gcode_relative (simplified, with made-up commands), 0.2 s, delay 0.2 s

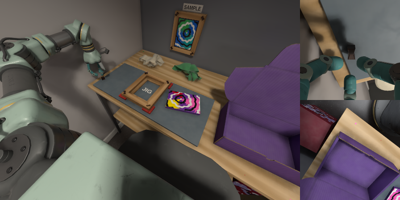R 319 -402 293, 0 0 -100, 0 100 0, 142, tips 0 -82 147, 71 41 147, -71 41 147. L 441 600 69, 0 1 -100, 11 -99 -1, 22, tips 0 19 146, 17 -10 146, -17 -9 146. Base. Head 29 50. Camera 91 38 492, 56 30 -77, 48 -88 0

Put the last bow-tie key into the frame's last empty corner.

T2 G91 G1 X0.0 Y0.0 Z-3.8
